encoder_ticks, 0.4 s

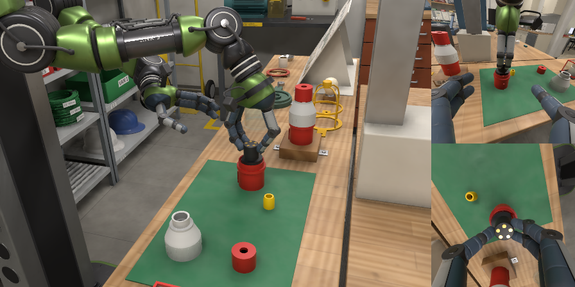R joints -33 18 75 -29 -67 -130, 560 37 100, -3 0 -100, -98 21 3, 23, tips 0 -20 145, 12 21 147, -12 19 146. L joints -10 -30 98 96 -45 -10, 422 73 124, 93 -25 -26, -26 -97 0, 94, tips 0 56 146, 12 -55 147, -12 -55 147. Torso joints 828. Camera 789 -666 492, -36 81 -46, 92 38 -5
1670,2253,2906,1719,1285,573,23,0,-20,145,12,21,147,-12,19,146,1940,1712,3162,3135,1531,1939,94,0,56,146,12,-55,147,-12,-55,147,828

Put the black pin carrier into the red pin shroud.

1671,2256,2861,1710,1324,596,8,0,-12,142,12,13,145,-12,13,145,1940,1711,3162,3135,1531,1938,94,0,56,146,12,-55,147,-12,-55,147,828
